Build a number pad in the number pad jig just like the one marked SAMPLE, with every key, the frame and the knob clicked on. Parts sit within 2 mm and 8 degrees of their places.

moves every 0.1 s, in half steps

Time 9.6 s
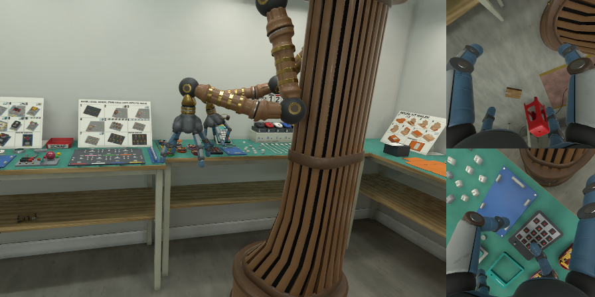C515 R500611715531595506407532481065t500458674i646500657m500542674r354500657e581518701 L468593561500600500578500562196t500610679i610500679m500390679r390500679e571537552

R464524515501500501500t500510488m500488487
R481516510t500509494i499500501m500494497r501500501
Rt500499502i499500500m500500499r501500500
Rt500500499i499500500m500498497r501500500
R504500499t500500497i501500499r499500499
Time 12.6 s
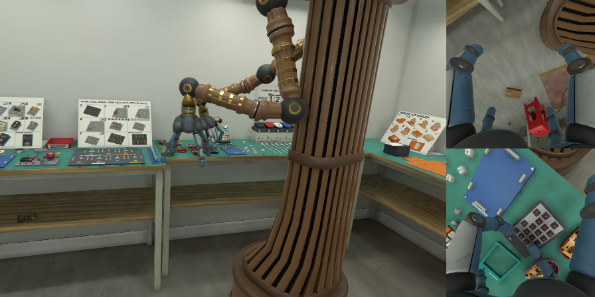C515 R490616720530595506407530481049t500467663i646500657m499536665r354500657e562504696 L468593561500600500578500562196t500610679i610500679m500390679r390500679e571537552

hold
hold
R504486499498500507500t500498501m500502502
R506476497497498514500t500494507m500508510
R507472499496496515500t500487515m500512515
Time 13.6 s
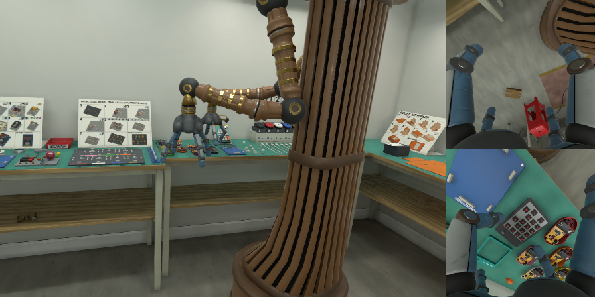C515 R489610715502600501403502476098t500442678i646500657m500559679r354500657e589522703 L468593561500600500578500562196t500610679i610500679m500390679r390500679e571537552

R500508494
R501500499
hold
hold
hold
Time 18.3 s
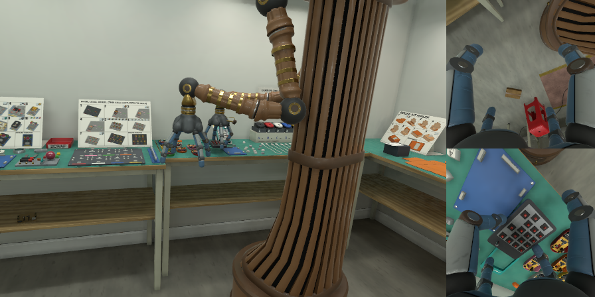C515 R502612716499600500403499476087t500447679i616500677m500553678r384500677e605531698 L468593561500600500578500562196t500610679i610500679m500390679r390500679e571537552

R589500508500488497500
R583506508500490497500e563526467
R575508508500494497500
R559510506
R542512503
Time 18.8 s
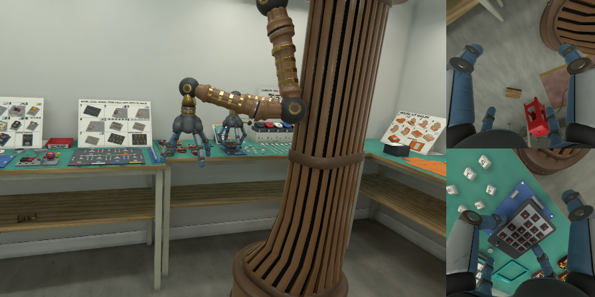C515 R522613718499600500405499469087t500447679i616500677m500553678r384500677e622539686 L468593561500600500578500562196t500610679i610500679m500390679r390500679e571537552

R524508502
R510502502
hold
hold
hold
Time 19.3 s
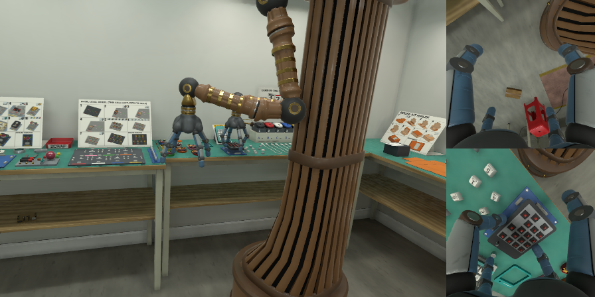C515 R525614719500600500405500469087t500447679i616500677m500553678r384500677e623540684 L468593561500600500578500562196t500610679i610500679m500390679r390500679e571537552

hold
hold
R503504500500498500500
R501508501
R501510501
R503510500500500503500
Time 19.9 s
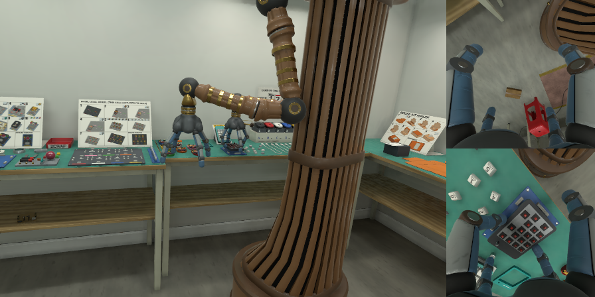C515 R525616719501600500405501468087t500447679i616500677m500553678r384500677e623540685 L468593561500600500578500562196t500610679i610500679m500390679r390500679e571537552

R503510500
R503506500
hold
hold
R503498500
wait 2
R503502500
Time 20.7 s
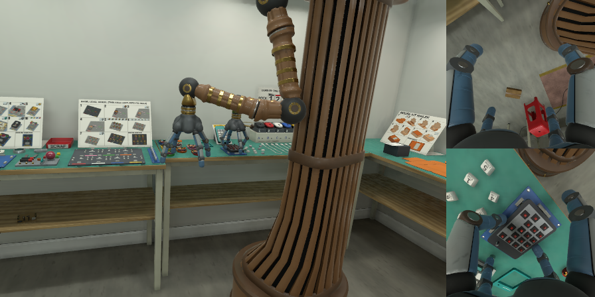C515 R525618719499600500405500468087t500447679i616500677m500553678r384500677e624540684 L468593561500600500578500562196t500610679i610500679m500390679r390500679e571537552

R503504500499500499500
R503504500
R501504501
R503504500
R503504500
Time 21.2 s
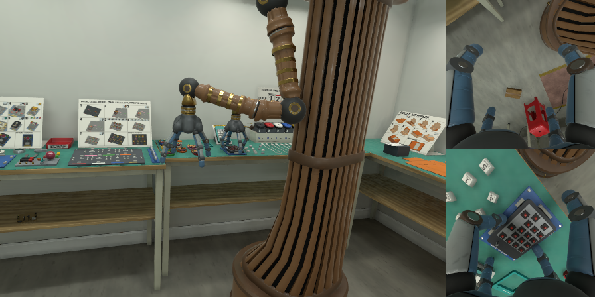C515 R525620719500600500405500468087t500447679i616500677m500553678r384500677e623540685 L468593561500600500578500562196t500610679i610500679m500390679r390500679e571537552

R501504499
R501502499
hold
R503498500
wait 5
R501498499503500500500t500508498m501489497
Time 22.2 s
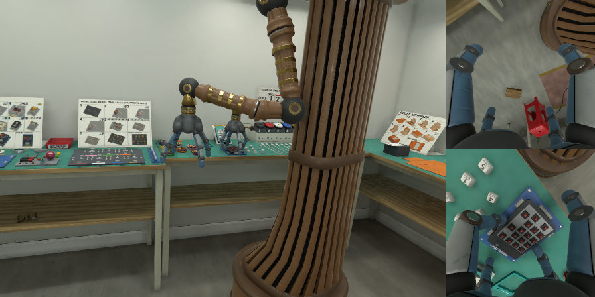C515 R525620719500600500405500468087t500447679i616500677m500553678r384500677e623540685 L468593561500600500578500562196t500610679i610500679m500390679r390500679e571537552

Rt500503499m500496499
Rt500499500m500501500
Rt500499500m500501500
R503496500t500498500m500502500
R503492500t500498500m500502500
R503484500t500495500i506500497m500505500r494500497
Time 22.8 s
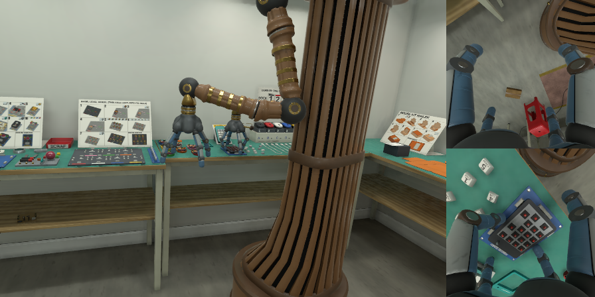C515 R525620719500600501405500468092t500444679i616500677m500555678r384500677e623540684 L468593561500600500578500562196t500610679i610500679m500390679r390500679e571537552

R503476500t500496500i517500491r483500491
R503468500i520500488r480500488
R503466500i520500488r480500488
R503478500i514500490r487500490
Ri510500492r490500492
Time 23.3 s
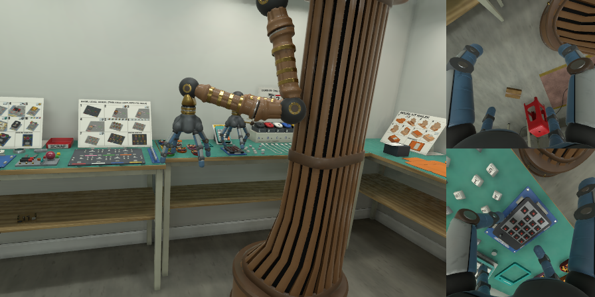C515 R525613719500600501405500468100t500440679i641500662m500560678r359500662e624540684 L468593561500600500578500562196t500610679i610500679m500390679r390500679e571537552

R501498499
Rr497500497
R507496502t500503500i505500495m500498500r494500495
R527488516500494500500t500508500m500492500
R549478530497486500500t500512500m500489500
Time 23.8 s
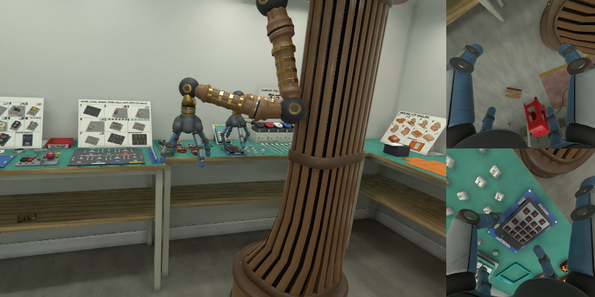C515 R526612720500600501405501467098t500441679i641500662m500559678r359500662e625541683 L468593561500600500578500562196t500610679i610500679m500390679r390500679e571537552

R569480539497468500500t500512499m500489500
R580488545500450500500t500512493m500489496
R579494546500440500500t500512489m500489492
R573498543501438499500t500511487m500489489
R570502543501438499500t500512490m500488488
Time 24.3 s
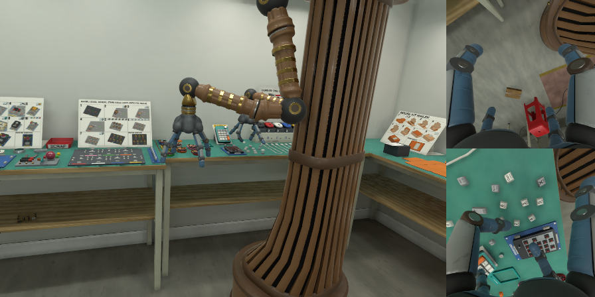C515 R547608732499600499431499428057t500463668i640500662m500539671r354500658e631543671 L468593561500600500578500562196t500610679i610500679m500390679r390500679e571537552

R572508542501438499500t500510495m500489492
R573514543501442499500t500506498m500489496
R567528538501452499500
R562542535501464499500t500502499m500495499
R544546525501480499500t500503500
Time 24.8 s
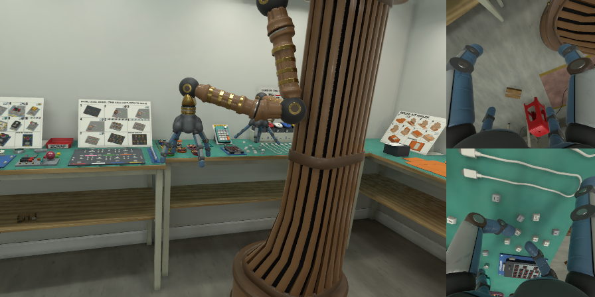C515 R565615743499600499475499403034t500472663i640500662m500526663r354500658e632544664 L468593561500600500578500562196t500610679i610500679m500390679r390500679e571537552

R527538516t500494502i505500495m500496498
R511522506t500499499i503500498m500489494r503500502
R504506501t500502499m500500501r500500499
Ri505500496m500503502r499500499
Ri504500496m500506503
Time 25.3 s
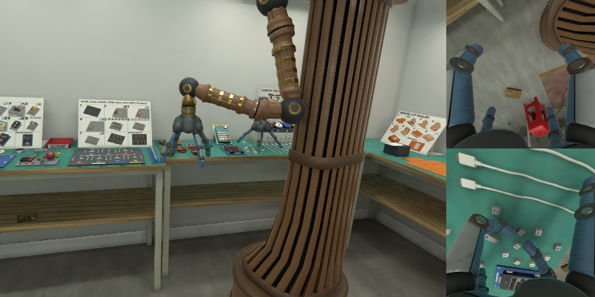C515 R569620745500600500477500403028t500474662i643500660m500522662r355500658e633544663 L468593561500600500578500562196t500610679i610500679m500390679r390500679e571537552

hold
Ri502500498
hold
Ri503500497
Ri505500496
hold
R501500499i504500496
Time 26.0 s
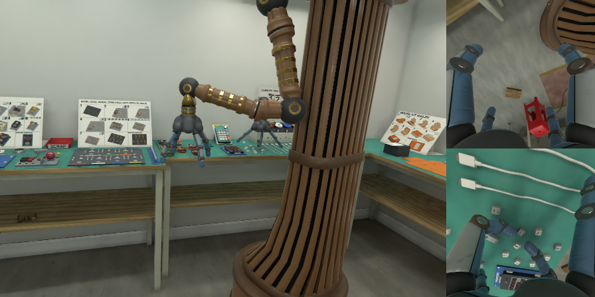C515 R569620745500600500477500403030t500475662i644500659m500525663r354500657e633544663 L468593561500600500578500562196t500610679i610500679m500390679r390500679e571537552

R504510499i501500499
R506522497
R504520499
R501512499
hold
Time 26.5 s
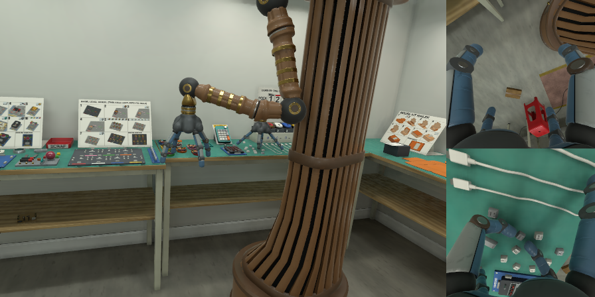C515 R569624745500600500477500403030t500475662i646500657m500525663r354500657e633544663 L468593561500600500578500562196t500610679i610500679m500390679r390500679e571537552

hold
hold
R503500500t500504500m500495500
hold
Rt500504501m500495500
Rt500504501m500495500
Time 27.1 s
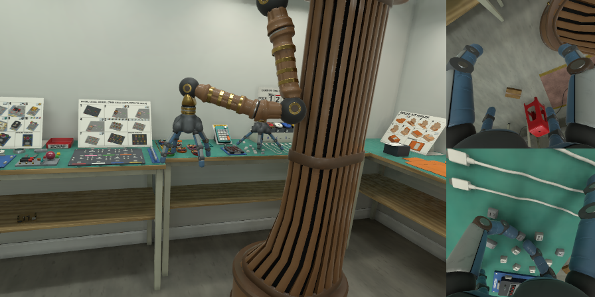C515 R569625745500600500477500403021t500479663i646500657m500520663r354500657e633544663 L468593561500600500578500562196t500610679i610500679m500390679r390500679e571537552

Rt500505500m500495500
Rt500505500m500495500
Rt500505500m500495500
Rt500505500m500495500
Rt500505500m500495500
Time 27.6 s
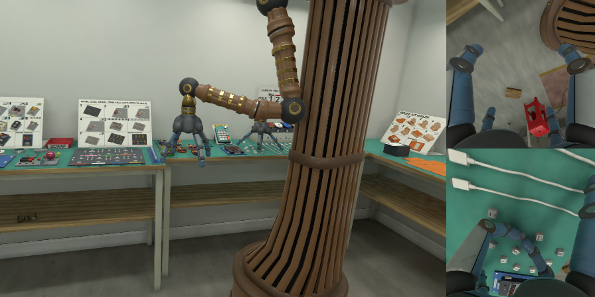C515 R569624745500600500477500403009t500486664i646500657m500514664r354500657e633544663 L468593561500600500578500562196t500610679i610500679m500390679r390500679e571537552

Rt500501499i499500501m500497498
Rt500503496i495500505m500495495r505500504
Ri493500506r507500506
Rt500503497i492500506r508500506
Ri494500505r508500506
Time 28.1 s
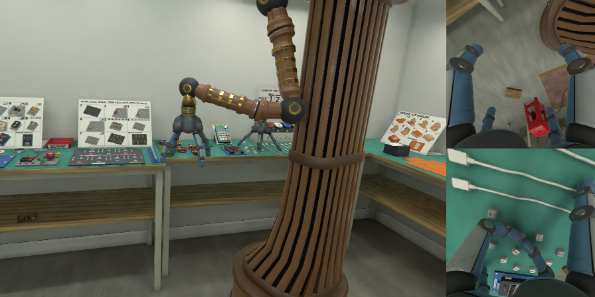C515 R569625745500600500477500403010t500485663i636500666m500514663r361500663e633544663 L468593561500600500578500562196t500610679i610500679m500390679r390500679e571537552

Rr508500506
Ri501500499m500495497r508500505
Rr508500505
hold
Ri497500502r504500502
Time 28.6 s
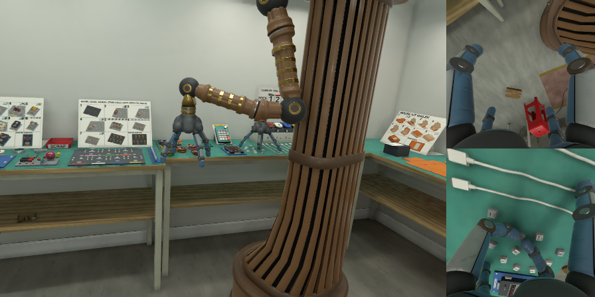C515 R569625745500600500477500403009t500485663i635500666m500514663r371500670e633544663 L468593561500600500578500562196t500610679i610500679m500390679r390500679e571537552

R501494499
R501486499i495500503
R493472496500498500500
R478456488500496500500
R452450477500488500500i496500502
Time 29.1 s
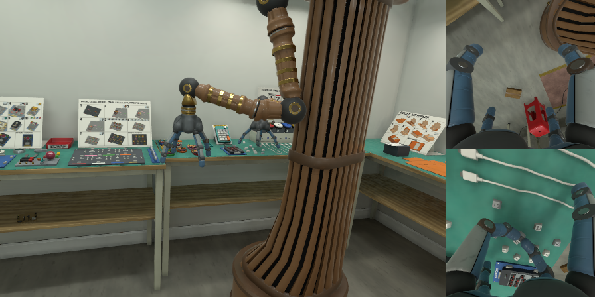C515 R565617743500600500479500402009t500485663i630500670m500514663r374500671e633544663 L468593561500600500578500562196t500610679i610500679m500390679r390500679e571537552

R425456467500476500500
R407470459500466500500
R400486455500460500500e492490575
R399496453500456500500e485486585
R402500456499458501500
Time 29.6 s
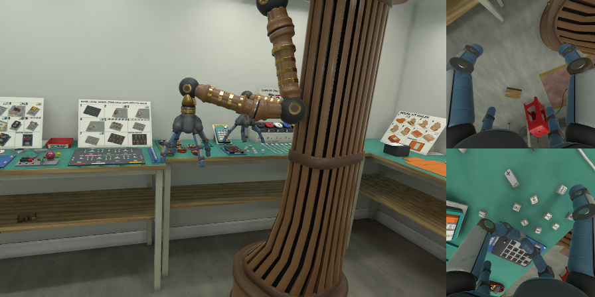C515 R538612732501600501515501401009t500485663i627500671m500514663r374500671e630542680 L468593561500600500578500562196t500610679i610500679m500390679r390500679e571537552

R403502455497464503500
R410506459497474503500
R424510465497484503500
R444512474499492504500
R468512484
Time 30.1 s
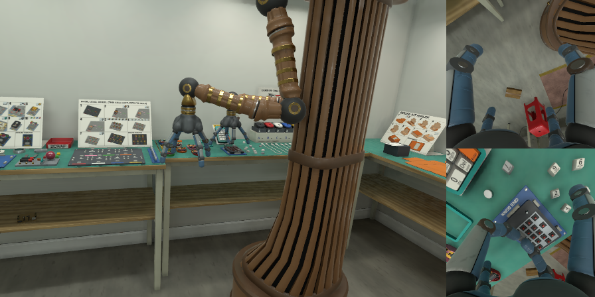C515 R517615723501600501532500405009t500485663i627500671m500514663r374500671e618535696 L468593561500600500578500562196t500610679i610500679m500390679r390500679e571537552

R487506493
hold
hold
hold
hold
hold
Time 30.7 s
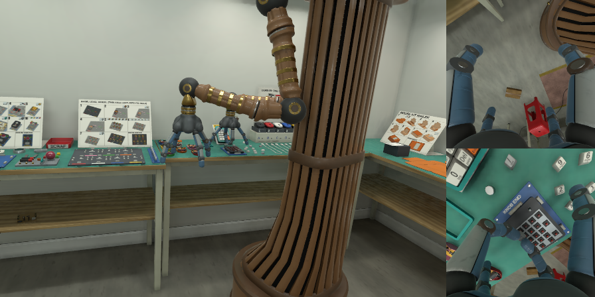C515 R516615722500600500532500405009t500485663i627500671m500514663r374500671e617535697 L468593561500600500578500562196t500610679i610500679m500390679r390500679e571537552

hold
R503504503
R504508504
R503510503
R503510500
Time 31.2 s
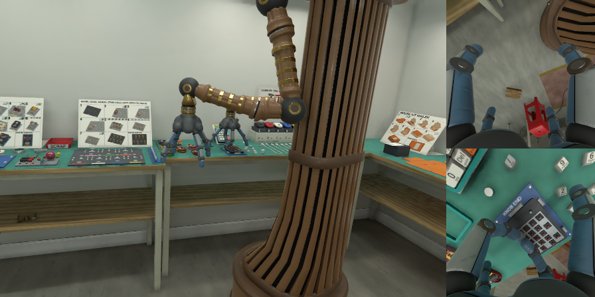C515 R516617723500600500532500405009t500485663i627500671m500514663r374500671e617535697 L468593561500600500578500562196t500610679i610500679m500390679r390500679e571537552

R503508500
R503504500
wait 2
Rt500501499m500498498
Rt500501500m500499500
R503496500t500499500m500501500
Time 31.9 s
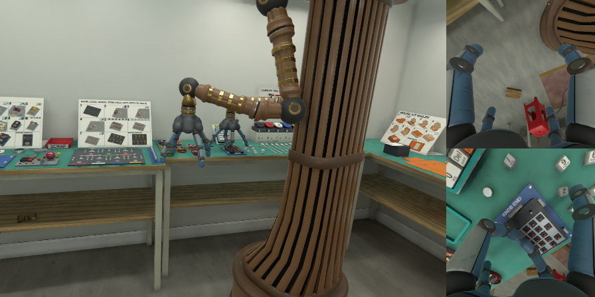C515 R517618723500600500532500405009t500486663i627500671m500514663r374500671e617535697 L468593561500600500578500562196t500610679i610500679m500390679r390500679e571537552

R501494501t500498500m500502500
R498490507503500503500t500497500m500503500
R497486514506500503500t500492500i509500494m500508500r490500494
R495488524511500503500t500491500i513500491m500510500r488500492
R491492528514500506500i514500491r488500492
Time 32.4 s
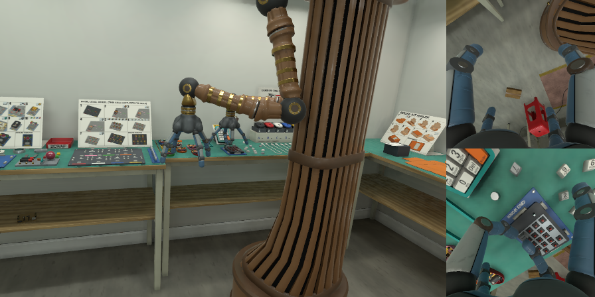C515 R515616727498600505532505405022t500478663i633500667m500520663r367500667e617535697 L468593561500600500578500562196t500610679i610500679m500390679r390500679e571537552

R494500520510500504500i510500492r490500493
R500504506i507500494r493500495
R503506500r494500495
R504510499i503500497
R503510500i503500497
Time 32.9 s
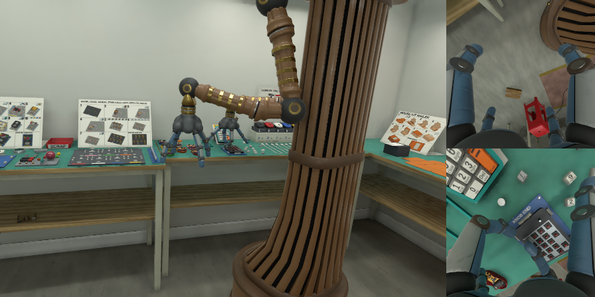C515 R514617729497600509532510406030t500475663i640500663m500525663r356500659e617535697 L468593561500600500578500562196t500610679i610500679m500390679r390500679e571537552

R501510499i503500497
R503510500i503500497
R501510501i504500497r499500500
R501510501m500502504
Rm500503505
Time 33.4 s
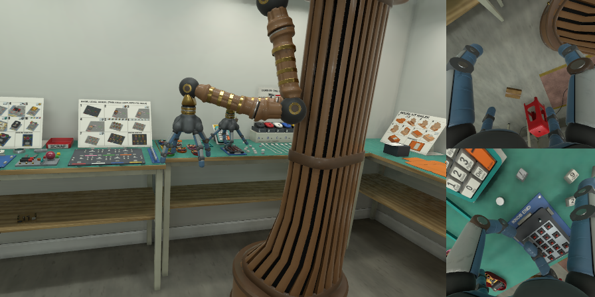C515 R514619729497600509532509406028t500475663i639500663m500523660r354500657e617535697 L468593560500600500578500562196t500610679i610500679m500390679r390500679e571537552

Ri505500496
Ri505500496m500504506
R503504503i504500496m500505506
R503492503m499505507
R507480502i503500497
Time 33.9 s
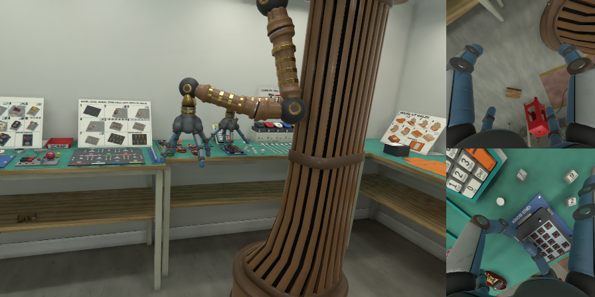C515 R514618729497600509532509406030t500475663i643500660m500524663r354500657e617535697 L468593561500600500578500562196t500610679i610500679m500390679r390500679e571537552

R533472493501500499500i503500497m500504504
R561470488500498500500m500500499
R581478483499492499500i505500496m500498497
R592486483497488497500
R591494481496486496500i504500496m500498498
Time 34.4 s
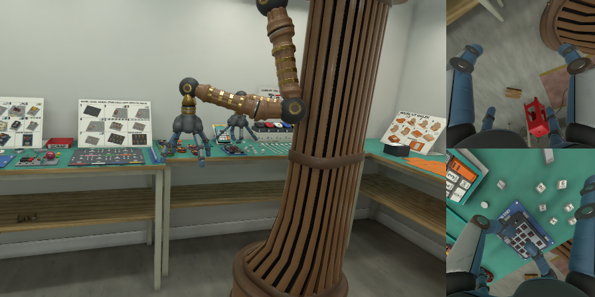C515 R531611726496600507537508407031t500475663i645500658m500526664r354500657e629542680 L468593561500600500578500562196t500610679i610500679m500390679r390500679e571537552

R585498484496486496500i501500499
R582500484496486496500
R589504483494486494500e497500385
R601506480496484493500e500494394
R589510483497486494500e502492417
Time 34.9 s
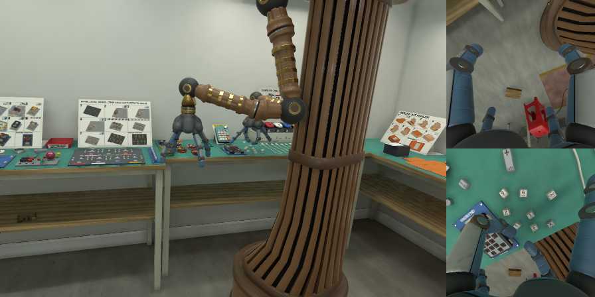C515 R554612721498600502550503414030t500475663i646500657m500525663r354500658e630543646 L468593561500600500578500562196t500610679i610500679m500390679r390500679e571537552

R561514488499492496500e505494453
R543516492499496496500e516498485
R535516493e530502499
R537514495500498497500e538504505
R535520496e535502505
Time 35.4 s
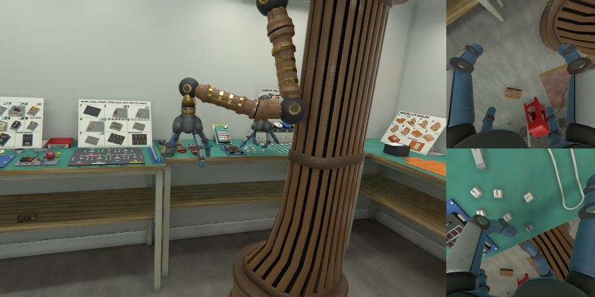C515 R567616718500600501554501416030t500475663i646500657m500525663r354500658e636543640 L468593561500600500578500562196t500610679i610500679m500390679r390500679e571537552

R531528495e528500500
R523524495e517500500
hold
hold
hold
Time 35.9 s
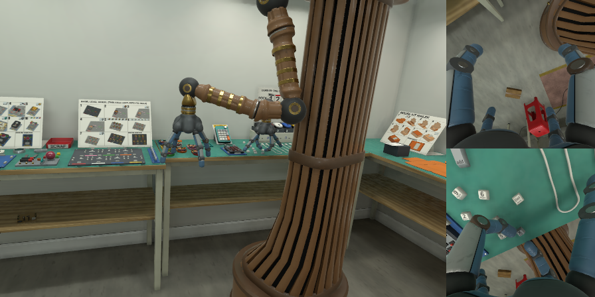C515 R571620718500600501554500416030t500475663i646500657m500525663r354500658e640543639 L468593561500600500578500562196t500610679i610500679m500390679r390500679e571537552

hold
R503500500
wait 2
R503510500499498501500
R503522503497496500500e507502516
R501520501e508502514
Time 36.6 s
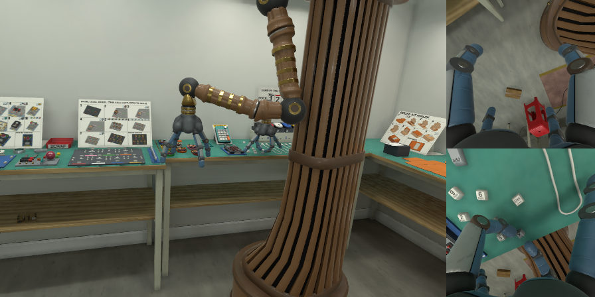C515 R572623718500600500556500417030t500475663i646500657m500525663r354500658e641543641 L468593561500600500578500562196t500610679i610500679m500390679r390500679e571537552

R501510501
R503504500
hold
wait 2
Rt500502500m500497499
Rt500505500m500494499
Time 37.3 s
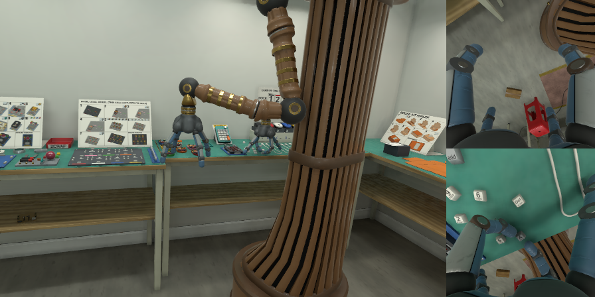C515 R571624718500600499556499417030t500475663i646500657m500525663r354500658e641543642 L468593561500600500578500562196t500610679i610500679m500390679r390500679e571537552

hold
Rt500505500m500495500
Rt500505500m500495500
Rt500505500m500495500
Rt500505500m500495500
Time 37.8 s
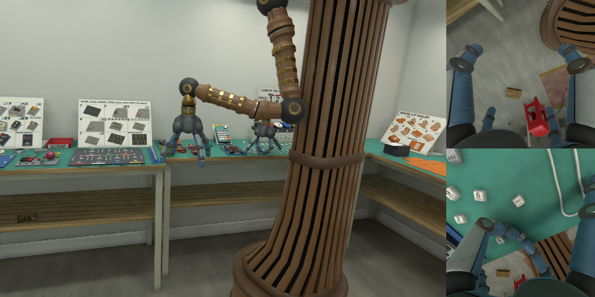C515 R572624718500600499556499417013t500483663i646500657m500516663r354500658e641543642 L468593561500600500578500562196t500610679i610500679m500390679r390500679e571537552

Rt500505500m500495500
Rt500505500m500495500
Rt500501499i499500501m500498498
Rt500502497i495500504m500495496r504500503
Ri493500506m500495495r507500506
